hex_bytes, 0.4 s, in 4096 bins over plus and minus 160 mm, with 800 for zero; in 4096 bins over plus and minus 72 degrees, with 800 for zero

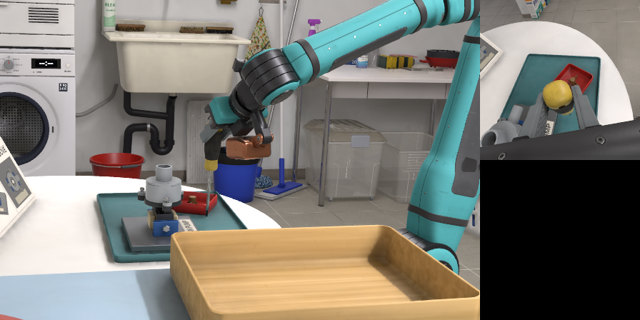R -38 311 1586, -45 62 64, 82 0 57, 33. Camera 1217, 1 22 98, 100 -5 0

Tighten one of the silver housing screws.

7AC7FD845800800800CA9
